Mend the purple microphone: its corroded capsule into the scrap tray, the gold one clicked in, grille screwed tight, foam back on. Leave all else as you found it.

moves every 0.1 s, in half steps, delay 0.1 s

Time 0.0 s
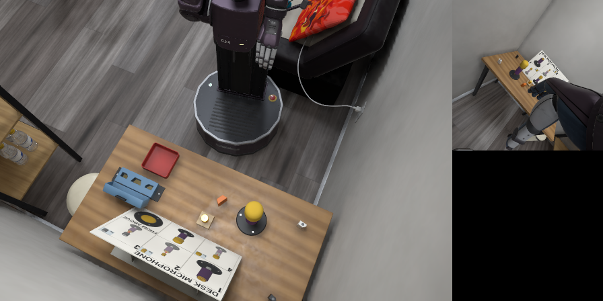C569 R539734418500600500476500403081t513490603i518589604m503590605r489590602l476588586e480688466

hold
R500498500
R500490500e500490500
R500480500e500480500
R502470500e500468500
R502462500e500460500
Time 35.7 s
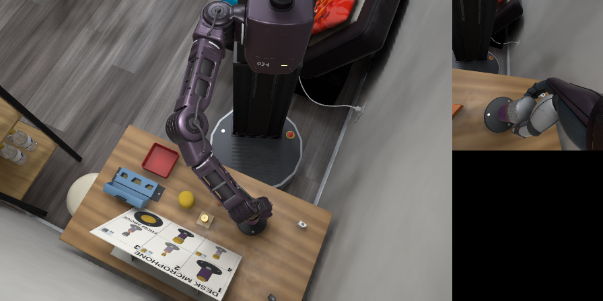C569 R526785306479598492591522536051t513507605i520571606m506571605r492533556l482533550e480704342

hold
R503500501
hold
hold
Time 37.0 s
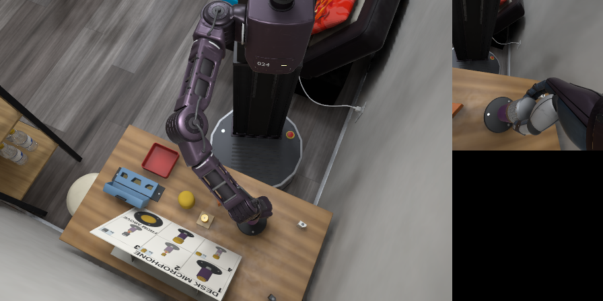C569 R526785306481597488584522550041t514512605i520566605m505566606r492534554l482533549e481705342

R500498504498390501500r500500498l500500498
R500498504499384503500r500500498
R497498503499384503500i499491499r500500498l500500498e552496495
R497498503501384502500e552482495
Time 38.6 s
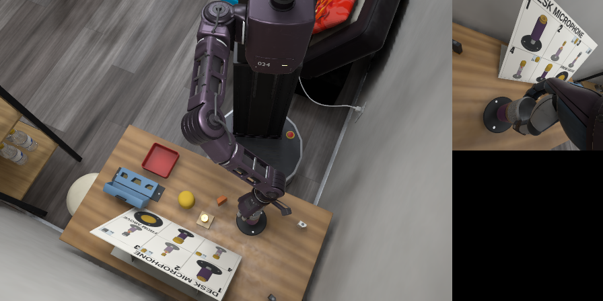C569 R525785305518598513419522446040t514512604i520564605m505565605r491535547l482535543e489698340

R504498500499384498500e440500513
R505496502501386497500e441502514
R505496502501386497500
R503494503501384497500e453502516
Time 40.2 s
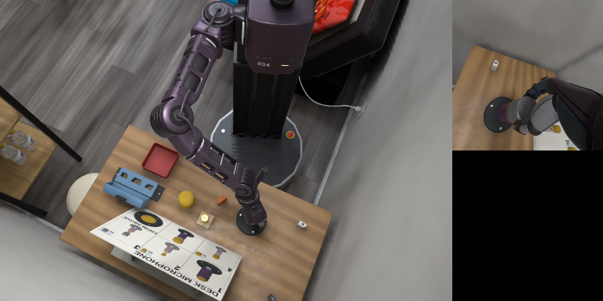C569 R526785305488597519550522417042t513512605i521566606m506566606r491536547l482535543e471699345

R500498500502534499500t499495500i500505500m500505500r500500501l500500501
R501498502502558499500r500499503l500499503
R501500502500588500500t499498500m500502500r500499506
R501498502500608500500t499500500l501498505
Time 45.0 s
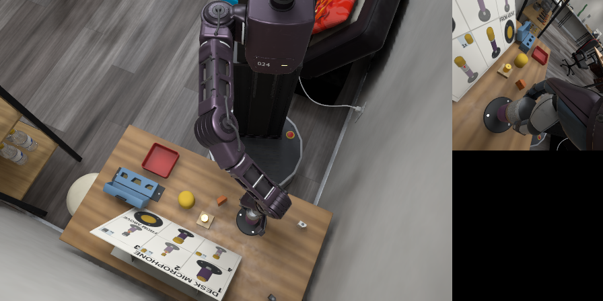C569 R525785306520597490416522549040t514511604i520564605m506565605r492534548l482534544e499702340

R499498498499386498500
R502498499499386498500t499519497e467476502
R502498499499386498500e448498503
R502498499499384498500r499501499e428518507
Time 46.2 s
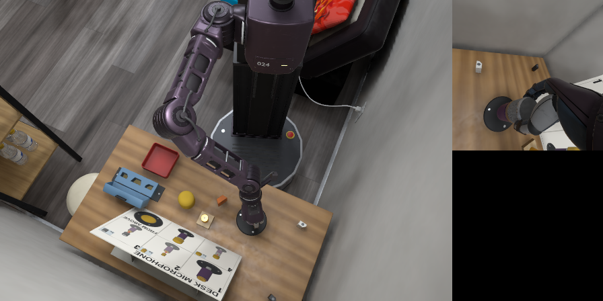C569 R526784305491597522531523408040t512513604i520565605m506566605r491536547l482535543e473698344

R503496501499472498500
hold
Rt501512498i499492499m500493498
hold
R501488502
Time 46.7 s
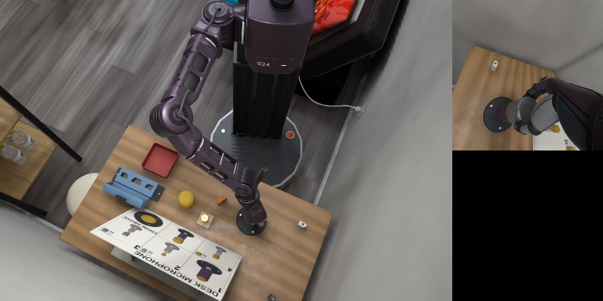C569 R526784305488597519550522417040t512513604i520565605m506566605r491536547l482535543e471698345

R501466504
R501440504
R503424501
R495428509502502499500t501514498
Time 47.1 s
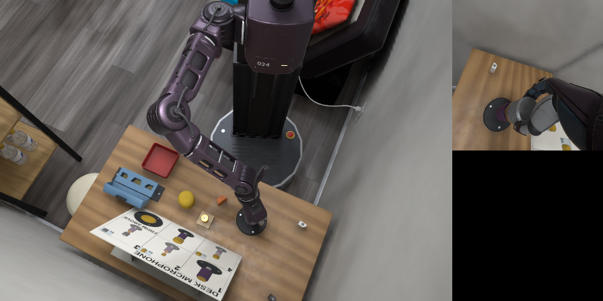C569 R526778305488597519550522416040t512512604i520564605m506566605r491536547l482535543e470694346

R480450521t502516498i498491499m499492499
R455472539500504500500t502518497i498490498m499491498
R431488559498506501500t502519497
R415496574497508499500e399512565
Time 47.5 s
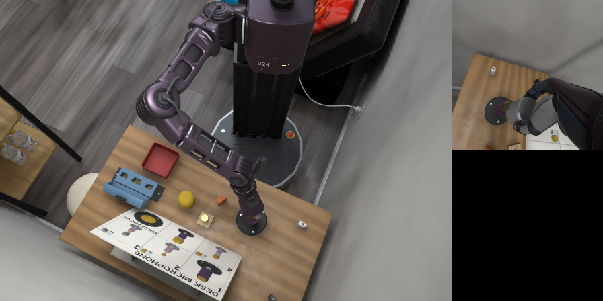C569 R521768309489597519549522416040t513512604i520564605m505565605r491536547l482535543e463687350

R407498580499508498500e392520581
R405500580499510498500e393528595
R407502581500510500500e405530604
R411514580498510501500e415532611
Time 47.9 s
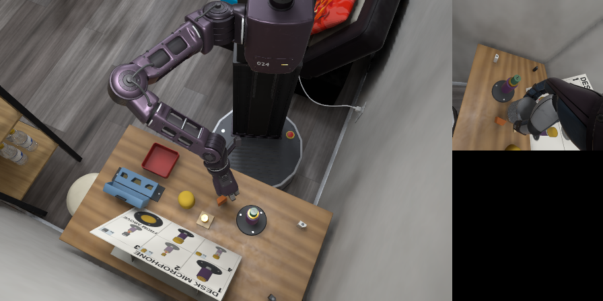C569 R503767324491598518544520413040t513512604i520564605m505565605r491536547l482535543e443690365

R415534574498510501500e431542609
R428560563500510500500
R442588550500508500500e472556567
R460606535e489560537
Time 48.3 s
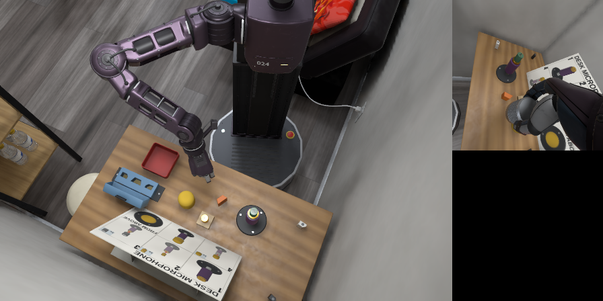C569 R485774339493598517538518409040t513512604i520564605m505565605r491536547l482535543e428698386

R473616524501502502500
R482616515500502500500
R492606507e515558488
R498590505
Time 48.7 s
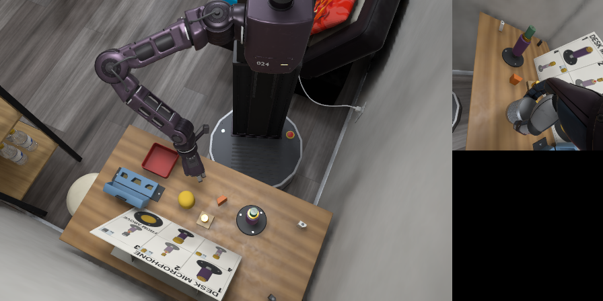C569 R478796344493598517536519408040t513512604i520564605m505565605r491536547l482535543e428710390

R501572502
R502550499
R503534501
R503522501e506522504
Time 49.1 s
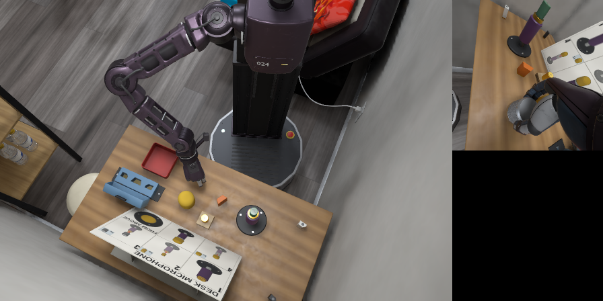C569 R478812345494598517536518408040t513512604i520564605m505565605r491536547l482535543e431719387

R502514499t500513498i499493499m501494499e503518507
R500508500
hold
R502500499
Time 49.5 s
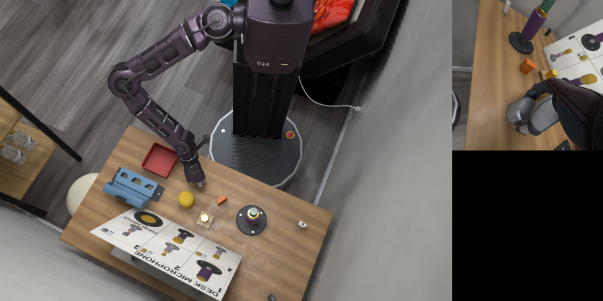C569 R478816345494598517536518408040t513512604i520564605m506565606r491536547l482535543e432723388

hold
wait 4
R500500500
hold
hold
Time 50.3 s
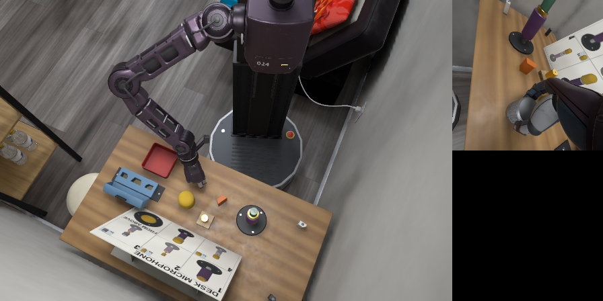C569 R478816344494598517536518408040t512512604i520564605m506565606r491536547l482535543e432723388

R502500499
hold
Rt500507499i500496499m500497499
Rt499500500i500500501m500499500
Rt500498500i500502500m500502500
Rt500496500i500504500m500504500
Rt500493500i500508500m500508500r500500501l500500501
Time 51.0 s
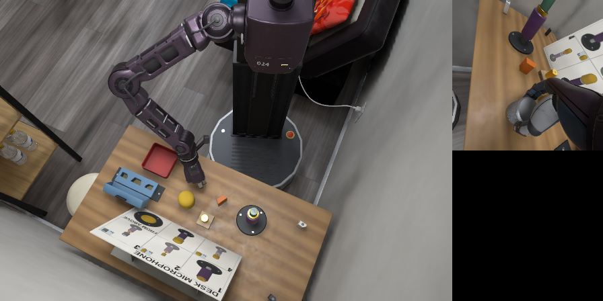C569 R478816344494598517536518408043t512510604i520566606m506566606r491536547l482535543e432723388

Ri500507500r500498505l501498503
Rt500497500m500504500r500499504l500498504
Rl500499502
Rt500501500r500500502l501499502
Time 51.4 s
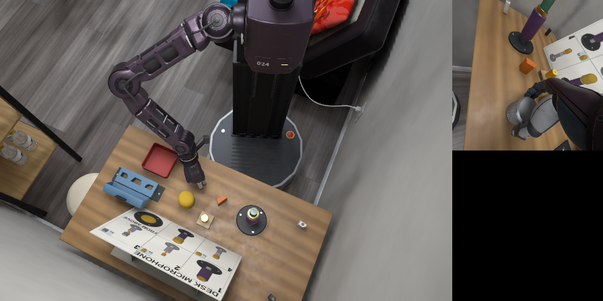C569 R478816344494598517536518408057t512504604i520573606m506574606r491534550l482533545e432723388

Rl501499502
R502486499
R502460499r500500502
R506428498l500500501
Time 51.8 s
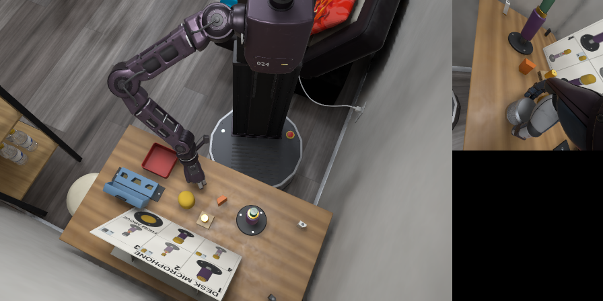C569 R478814344494598517535518408056t512505604i520573606m506574606r491534552l482532548e432722388

R510398494r500500502l500500501
R522380485r500500502l500500501
R534376476500500500500
R550390463497500499500l500501501
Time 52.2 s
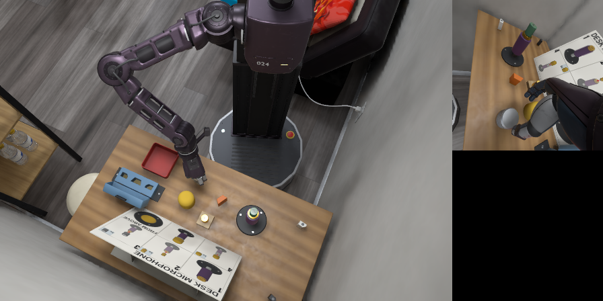C569 R480793342494598517535518408056t512505604i520573606m506574606r491534555l482532549e428713391

R568412448492500497500
R584444435490500495500e534492427
R597470423487500494500e552506409
R603490419485500495500e562518407
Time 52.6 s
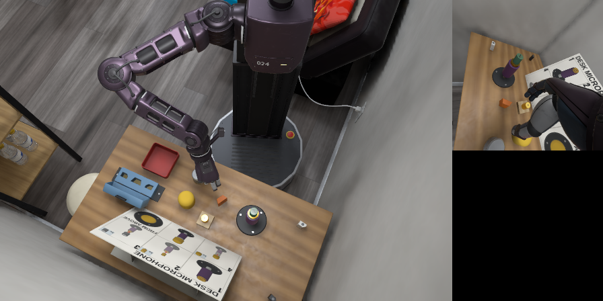C569 R494777331496599511536512407056t512505604i520573606m506574606r491534555l482533550e431708382

R605498418485500495500e573528411
R601500424488500496500e577522418
R593500429490500497500
R577502440492500497500
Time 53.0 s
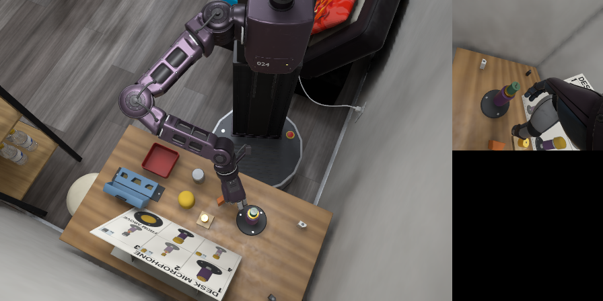C569 R515777314499600503536503407056t512505604i520573606m506574606r491534555l482533550e445712363

R560510455
R537516473
R519520488
R506516498
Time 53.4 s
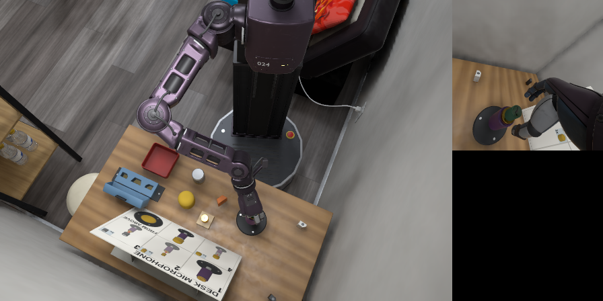C569 R525779306500600501536501407056t512505604i520573606m506574606r491534555l482533550e457715355

R503508501
hold
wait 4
R501498504
hold
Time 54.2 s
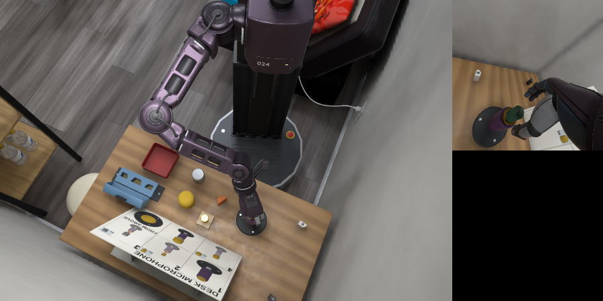C569 R525781305500600500536500407056t512505604i520573606m506574606r491534555l482533550e458716354

hold
hold
R503512501t500505500i500490500m499495500
R503526501
R503534501t500505500i500496500m500495500
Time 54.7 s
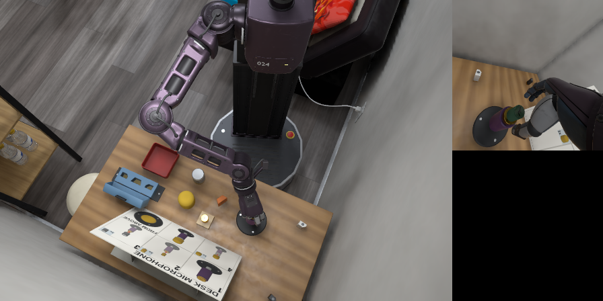C569 R525782305500600500536500407050t512507604i520569606m505571606r491534555l482533550e458717354

R503532501t500505500i500497500m500495500
R503526503t500505500m500495500
R503520503
R503510501t501503500i500497499m500498499
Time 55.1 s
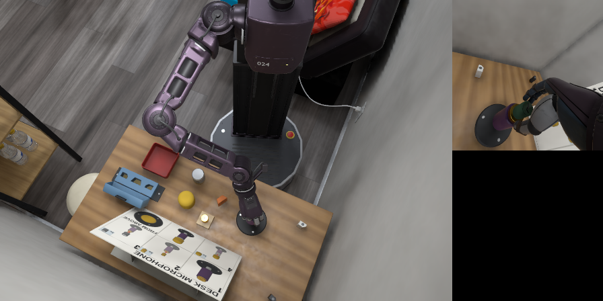C569 R526788306500600501536500407039t512513604i520564606m505565606r491534555l482533550e459721355

Rt501509499i500495499m500495499r500500498l501500499
Rt500501500i500501500m500499500r500499500l501500500
Ri500502500r500500501
Rr500500501
Rt500510500i500489500m500489500
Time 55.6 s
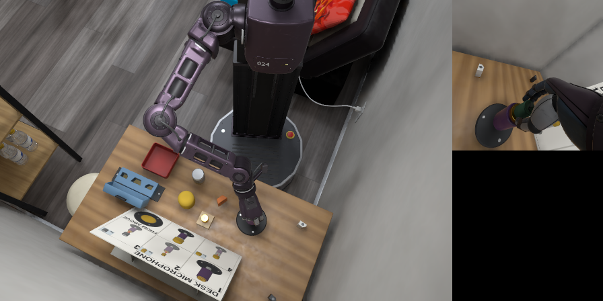C569 R526789305500600500536500407034t513516604i520563605m505563605r491534555l482533550e460722355

Rt500507499i500497500m500496499
Rt500504500i500497500m500496500
Ri500496500m500499500
Rt501510498i499493499m500493499r500500499l500500499
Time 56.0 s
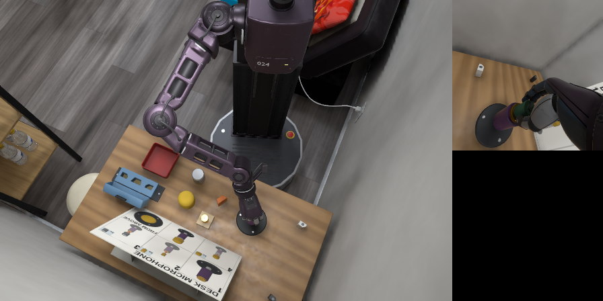C569 R526789306500600500536500407024t513521604i520558605m505558605r491534555l482533550e460722355

Rt502521494i499489497m500489496r500500497l500500498
Rt503526490i498487495m499487494
Ri498488496l501500498
R501492502t502518494i499491497m500491496r500500498l501500498
R501478502t501517495m500491497r500500498
R495462504t501518494i499490497r500500498l500500498
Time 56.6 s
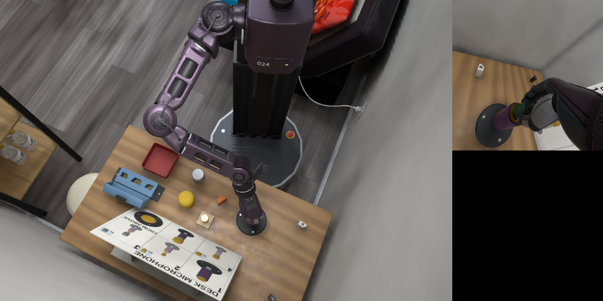C569 R526789306500600501536500407018t513524604i520555605m504555605r492534552l483533547e460721355

R486456514r500500498l500500498
R463464527501504502500i498491498r500500498
R434484545503510501500t502517494r500500498l500500498
R413502558507528502500t502519494i498490497m500490496r500501498l500501498
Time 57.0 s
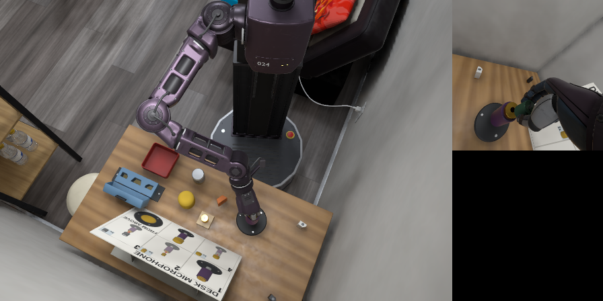C569 R522782308500600500535500406019t512524604i521555605m505555605r492533550l482533545e455717357

R401512567514550503500t502521492i498488496m500489495
R400514567519574503500t502524492i498487496m500488495
R399516565522594500500t502525490i498487495m500487494r500501499l500501499e461496543
R403516564521606498500m500487495e472476526
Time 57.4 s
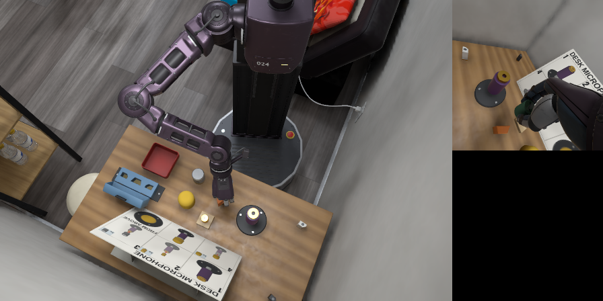C569 R502783321500600508503508400018t513524604i520555605m505555605r492534548l482534543e442717368

R404516561517612495500e478458515
R407514560511614496500e482450509
R408514562504618500500r499501499e487452505
R409514564500618506500e493448498
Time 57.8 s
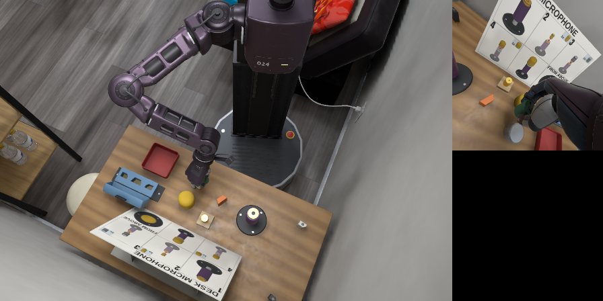C569 R483786333514598515435520427018t512524604i521555605m505555605r492535547l482535543e437710373

R409514564497616514500e504450488
R405514565497612520500e504452488
R401514567501604523500e499470498
R400518567505590524500e489488515
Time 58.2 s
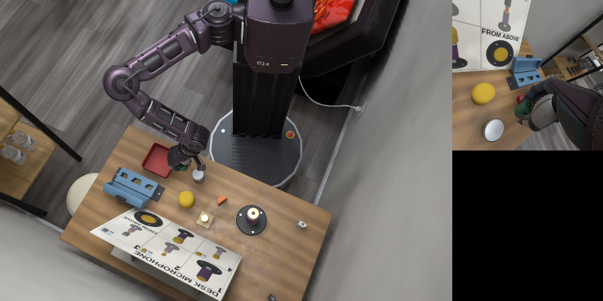C569 R464790346514599501401514496018t512524604i521555605m505555605r491536547l482535542e436701372

R400524567505570519500e480506531
R418540558505546513500e482522531
R443560540503524507500
R468566521
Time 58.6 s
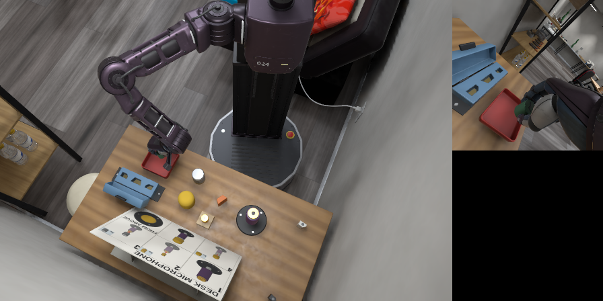C569 R444795359502600499411502545018t512524604i521555605m505555605r491536547l482535542e433701378

R488560509t504524490m500487494
R499544503e510534492
R502528499e504528500
R500514500e501520504
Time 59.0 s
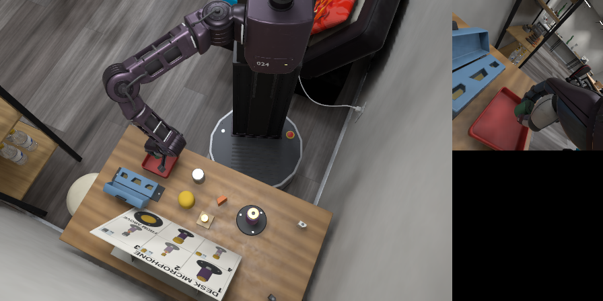C569 R440808362500600500412500548018t513524604i521555605m505555605r491536547l482535542e435709376

R503506501t502517494i498490497m499491496
R503500501t501517495
hold
Rm500491497
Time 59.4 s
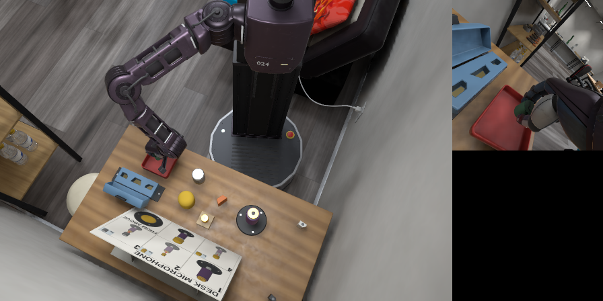C569 R440810362500600500412500548019t513523604i520555605m505554605r491536547l482535542e435711377

R503502501
R503518501
R502534499e510528494
R502538499e510536498
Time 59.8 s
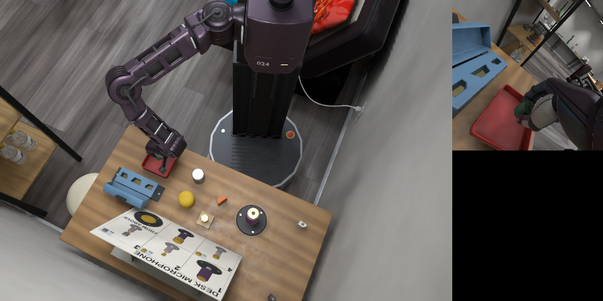C569 R440811362500600500412500548019t513523604i520554605m505554605r491536547l482535542e435712376

R503530501t502521493i498490497m500491496e507530502
R501520502t502519494i498491498m500492497
R501514502
Rt501518494
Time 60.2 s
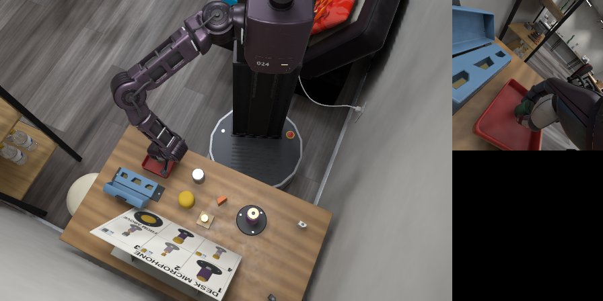C569 R440818362500600500412500548019t513523604i520555605m505554605r491536547l482535542e437718376

hold
R502500499t501519493i498490496m500491496
Rt501518494
Ri499490497
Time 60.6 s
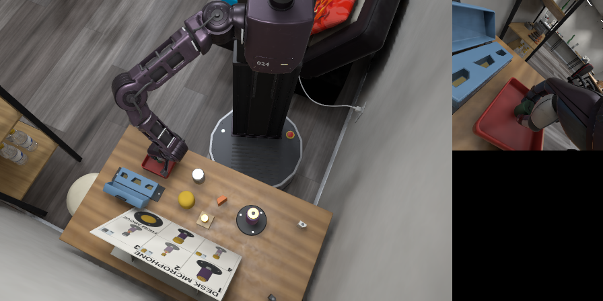C569 R440819362500600500412500548019t513523604i520555605m505554605r491536547l482535542e437718375

Rt501509498i500495499m500496499
Rt500501500i500500501m500500501
Rt500498500i499502500m500502500
Rt500496500i499504500m500504500
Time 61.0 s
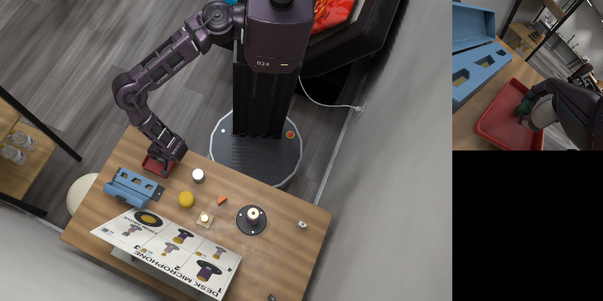C569 R440819362500600500412500548020t513522604i520555606m505555606r491536547l482535542e437718375

Rt500490499i500511499m500511499r500500501l500500501
Rt500489500i500511500m500512500r500498505l500498504
R503498501t500493500i500507500m500508500r500499504l500499503
Ri500502500r501498504l501499505
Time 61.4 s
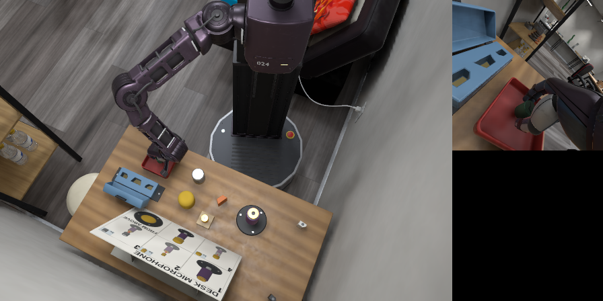C569 R440819362500600500412500548038t513514604i520564605m505564605r491535548l481534544e437718375

Rr500500504
Rt500501500m500499500l501499503
Rr500501503l500499502
Rr500500502l500500501
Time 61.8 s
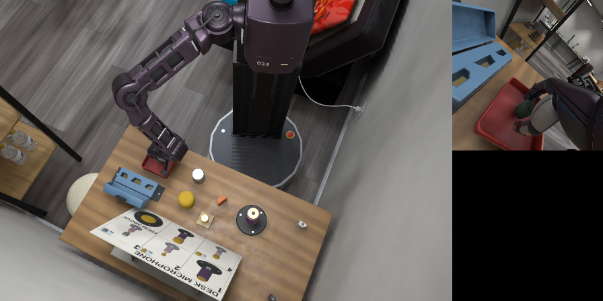C569 R440819362500600500412500548043t512511604i520566605m505567605r491534553l482533548e437718375

R503486501l500500501
R503464501
R503438497500498500500
R506418493499490498500
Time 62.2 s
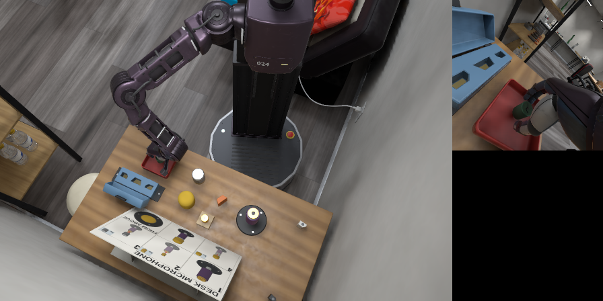C569 R440816362500600500412500548042t513512604i520566605m505566605r492534555l482533550e436716376

R519418477497474493500
R537438453495452487500
R553464432496428480500
R560486423498408477500
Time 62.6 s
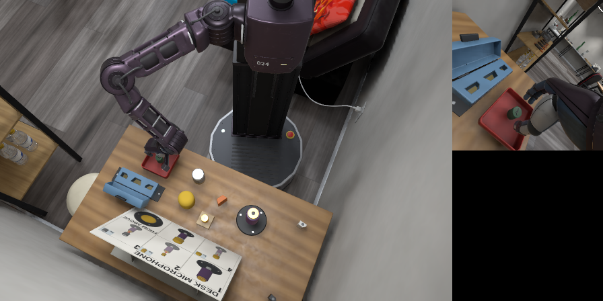C569 R443801357505600498405506532042t513512604i520566605m505566605r492534555l482533550e431707381

R560498423501396480500e498508505
R559500425502390484500e496522512
R556500429502392493500e498522507
R558498428497390499500e505518496
